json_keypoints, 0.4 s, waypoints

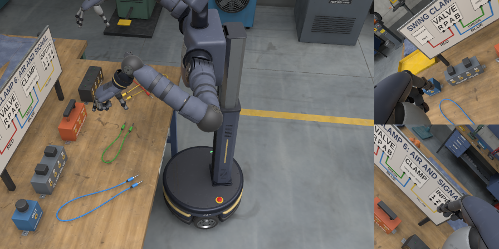R 509 -17 528, 0 0 -100, 100 0 0, 96, tips 15 -12 123, 21 106 124, 4 106 125, -13 107 122, -28 104 102. L 425 426 438, 0 0 -100, -100 0 0, 72, tips 15 12 123, 16 -104 124, 6 -45 80, -10 -40 75, -22 -37 72. Base. Camera 217 1435 1366, -5 -70 -72, -100 8 0
{"right": {"points": [509.2, -16.7, 647.6, 451.0, -16.7, 527.6, 567.0, -16.8, 527.5], "thumb": [14.9, -12.0, 123.1], "index": [21.1, 105.6, 124.2], "middle": [3.9, 106.3, 125.3], "ring": [-12.5, 106.7, 121.6], "little": [-28.1, 104.4, 102.2]}, "left": {"points": [424.9, 426.3, 558.4, 378.9, 426.2, 438.5, 470.7, 426.2, 438.4], "thumb": [15.1, 12.2, 123.0], "index": [15.8, -104.4, 124.2], "middle": [5.9, -44.8, 80.0], "ring": [-10.3, -39.9, 74.7], "little": [-21.5, -37.3, 72.3]}, "base": [0.0, 0.0, 0.000]}

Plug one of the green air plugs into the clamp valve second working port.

{"right": {"points": [508.6, -17.1, 647.8, 450.5, -16.9, 527.9, 566.5, -17.1, 527.8]}, "left": {"points": [421.2, 425.8, 546.0, 380.5, 425.8, 426.0, 461.8, 425.7, 426.0], "thumb": [15.1, 2.8, 124.0], "index": [14.6, -96.4, 124.9], "middle": [6.3, -43.4, 74.5], "ring": [-9.8, -40.3, 66.3], "little": [-20.7, -39.2, 59.2]}}
